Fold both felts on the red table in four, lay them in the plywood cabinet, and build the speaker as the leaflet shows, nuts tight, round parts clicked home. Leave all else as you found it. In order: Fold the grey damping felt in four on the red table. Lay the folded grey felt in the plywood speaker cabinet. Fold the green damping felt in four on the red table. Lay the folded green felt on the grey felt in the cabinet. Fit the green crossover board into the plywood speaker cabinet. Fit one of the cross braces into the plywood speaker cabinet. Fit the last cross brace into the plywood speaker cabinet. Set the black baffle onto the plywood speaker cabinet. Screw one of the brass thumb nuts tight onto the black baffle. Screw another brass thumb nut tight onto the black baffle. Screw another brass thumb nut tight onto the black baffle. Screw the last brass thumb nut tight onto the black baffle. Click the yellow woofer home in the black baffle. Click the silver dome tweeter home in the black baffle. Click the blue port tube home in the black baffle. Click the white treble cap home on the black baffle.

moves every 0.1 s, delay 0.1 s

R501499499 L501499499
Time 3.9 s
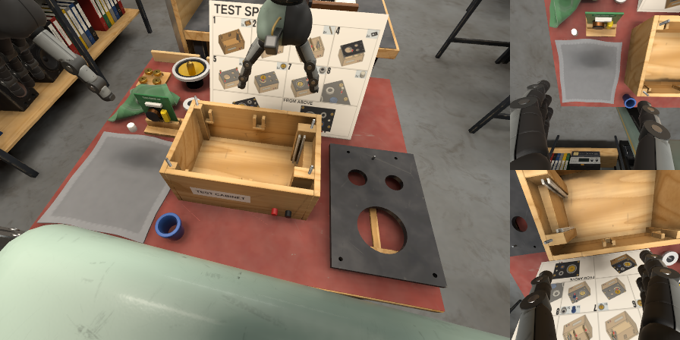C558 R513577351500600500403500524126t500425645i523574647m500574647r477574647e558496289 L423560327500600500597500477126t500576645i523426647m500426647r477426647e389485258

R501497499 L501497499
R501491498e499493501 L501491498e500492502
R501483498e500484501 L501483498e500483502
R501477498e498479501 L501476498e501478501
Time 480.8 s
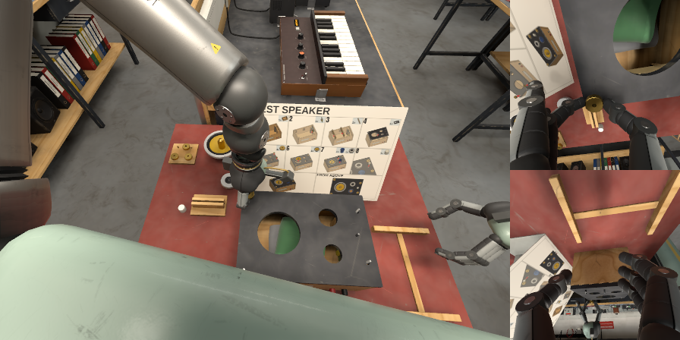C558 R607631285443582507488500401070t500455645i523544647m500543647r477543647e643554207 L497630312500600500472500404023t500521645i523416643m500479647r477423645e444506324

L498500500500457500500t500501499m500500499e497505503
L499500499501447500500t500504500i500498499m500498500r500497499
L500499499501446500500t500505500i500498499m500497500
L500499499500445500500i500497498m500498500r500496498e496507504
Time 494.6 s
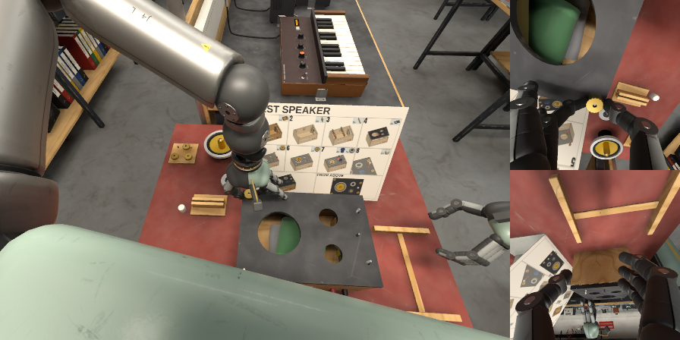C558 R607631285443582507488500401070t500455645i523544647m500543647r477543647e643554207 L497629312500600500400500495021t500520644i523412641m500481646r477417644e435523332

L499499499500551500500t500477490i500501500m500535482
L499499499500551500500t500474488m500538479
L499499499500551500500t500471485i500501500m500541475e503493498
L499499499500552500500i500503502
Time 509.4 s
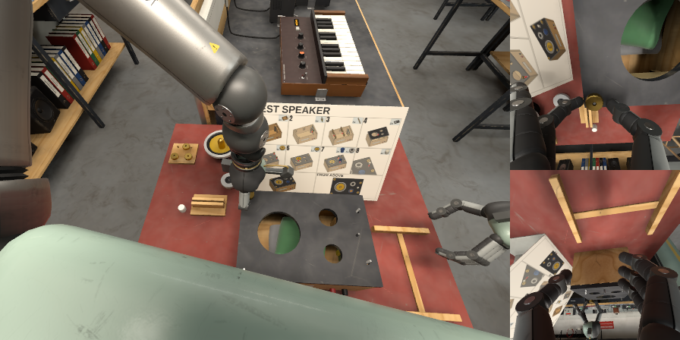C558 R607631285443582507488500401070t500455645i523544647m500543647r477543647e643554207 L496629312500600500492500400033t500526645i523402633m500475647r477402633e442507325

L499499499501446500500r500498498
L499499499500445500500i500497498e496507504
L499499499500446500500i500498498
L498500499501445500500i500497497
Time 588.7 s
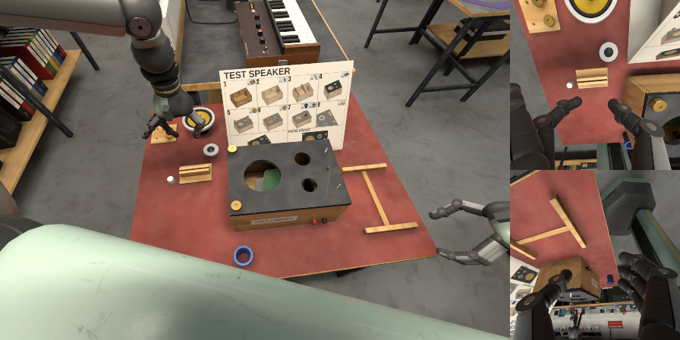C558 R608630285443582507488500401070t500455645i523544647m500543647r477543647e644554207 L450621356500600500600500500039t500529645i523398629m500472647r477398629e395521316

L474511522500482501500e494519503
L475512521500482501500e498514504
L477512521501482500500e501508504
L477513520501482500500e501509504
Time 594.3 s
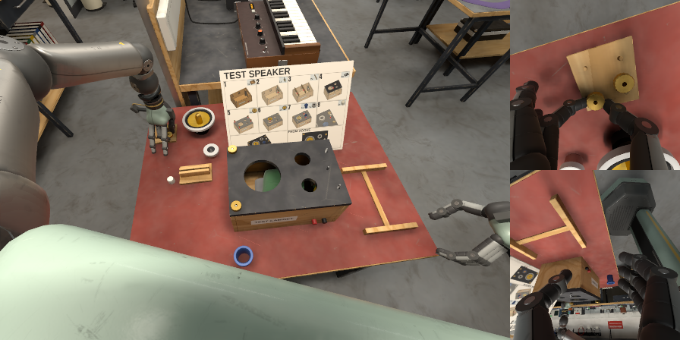C558 R608630285443582507488500401070t500455645i523544647m500543647r477543647e644554207 L419663391500600500521500598019t500520644i523414641m500483645r477414642e404556327

L500491499r500501501
L500490499
L500488499
L499486499i500502500r500497498
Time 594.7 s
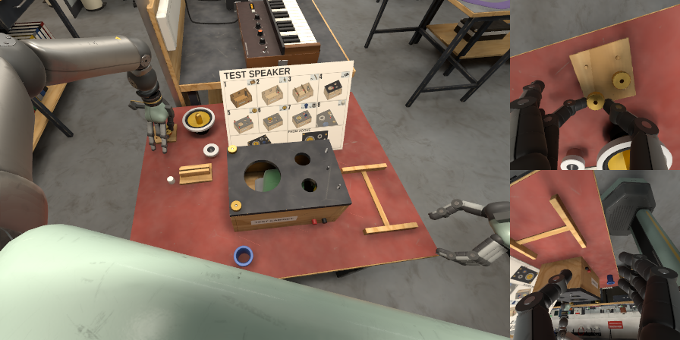C558 R608630285443582507488500401070t500455645i523544647m500543647r477543647e644554207 L419659391500600500521500598019t500520644i523420644m500483645r477415643e403554327

L499482499
L499480499
L500487499
hold
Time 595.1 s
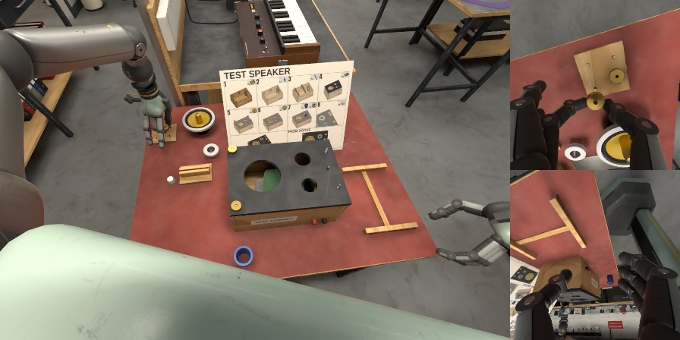C558 R608630285443582507488500401070t500455645i523544647m500543647r477543647e644554207 L419652391500600500521500598019t500520644i523422644m500483645r477414642e401550326

hold
hold
hold
L502493496500496500500
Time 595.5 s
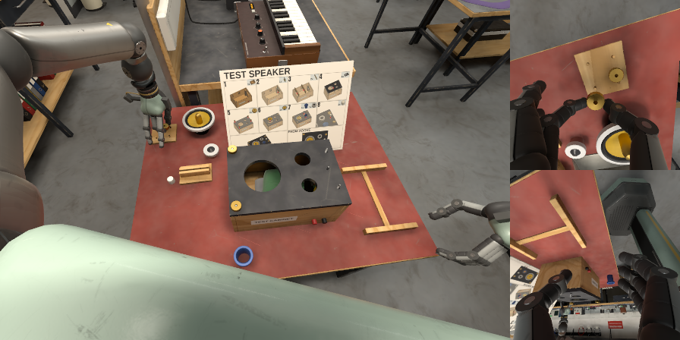C558 R608630285443582507488500401070t500455645i523544647m500543647r477543647e644554207 L419652391500600500521500598019t500520644i523422644m500483645r477414642e402550326

L504487493500491500500
L508481490500487500500
L511477488500483500500
L513476487500481500500
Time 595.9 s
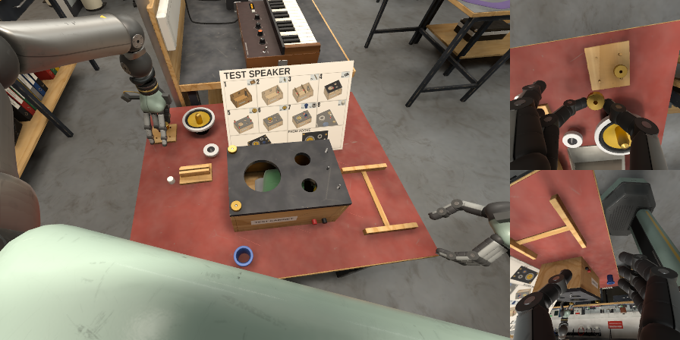C558 R608630285443582507488500401070t500455645i523544647m500543647r477543647e644554207 L422646388500600500506500600019t500520644i523422644m500483645r477414642e399547324

L514476486500481500500e494488495
L516477486500482500500e498486497
L517478487500482500500e500485498
L517480486500481500500e502485499
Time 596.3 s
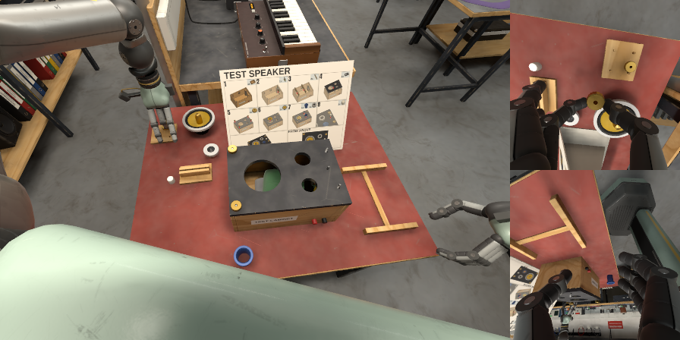C558 R608630285443582507488500401070t500455645i523544647m500543647r477543647e644554207 L429636383500600500477500597019t500520644i523422644m500483645r477414642e396542322

L517482486500481500500e503484499
L518484485500481500500
L520485485500481500500
L520488485500482500500e506491502
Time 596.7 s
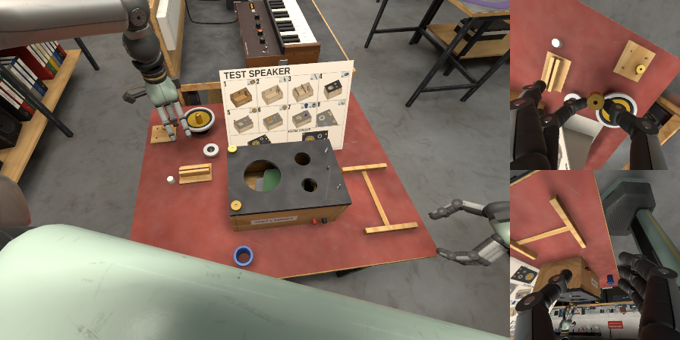C558 R608630285443582507488500401070t500455645i523544647m500543647r477543647e644554207 L437628377500600500450500587019t500520644i523422644m500483645r477414642e395536321

L522488485500482500500e508486502
L524489483500481500500e509489503
L526489481500481500500e510488503
L527489480500481499500e510489503
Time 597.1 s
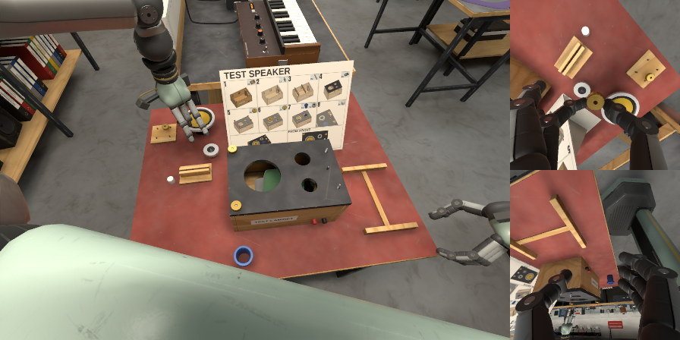C558 R608630285443582507488500401070t500455645i523544647m500543647r477543647e644554207 L447624370499600500428499570019t500520644i523422644m500483645r477414642e397532321

L529489479500481499500e510492504
L530490480500481499500e515489505
L530491480500482500500e517487505
L531492480500482500500e518492507
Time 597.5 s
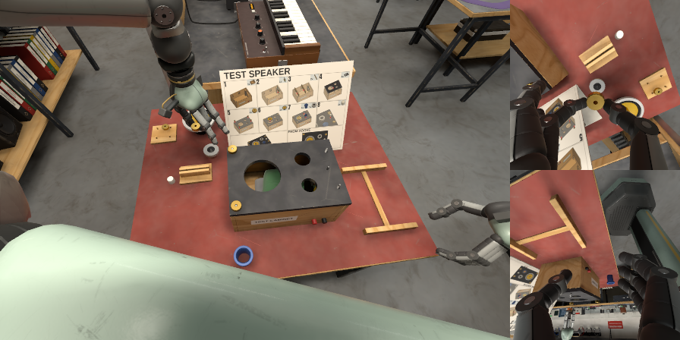C558 R608630285443582507488500401070t500455645i523544647m500543647r477543647e644554207 L460619362500600500412500547019t500520644i523422644m500483645r477414642e402527322

L533492481500481499500e520491507
L532493483500481499500e524487506
L532493484500481500500e525490507
L533494486500481500500e526496509
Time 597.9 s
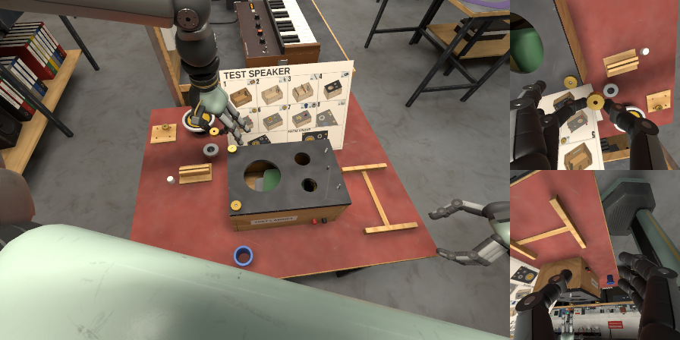C558 R608630285443582507488500401070t500455645i523544647m500543647r477543647e644554207 L475616354500600500402500520019t500520644i523422644m500483645r477414642e410521324

L534496488500482499500e526499509
L532497491500482499500e528498508
L531498493500481499500e531492505
L532499495500481499500e532494505
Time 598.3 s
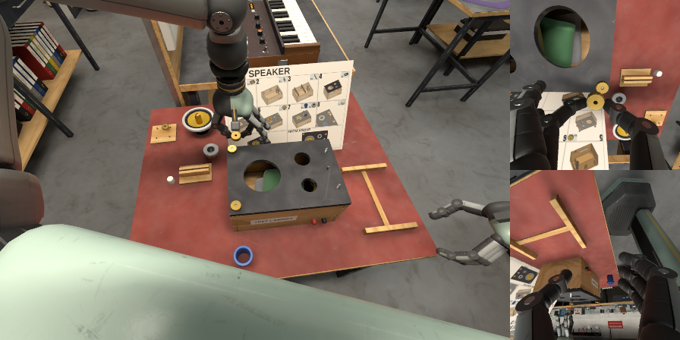C558 R608630285443582507488500401070t500455645i523544647m500543647r477543647e644554207 L490615349500600500400500492019t500520644i523422644m500483645r477414642e422520328

L532499497500481500500e532500506
L533500498500482500500e532505506
L533501498500482499500e532506505
L533502497500481499500
